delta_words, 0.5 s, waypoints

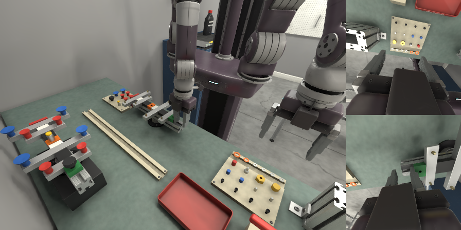R 45 418 502, 0 100 0, -75 0 66, 36. L 287 283 267, 0 100 -1, -75 1 66, 94. Base. Camera 501, 2 61 79, 100 -3 0

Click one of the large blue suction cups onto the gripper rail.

R right 2 up 42 tipaway 0 open 1 L right 0
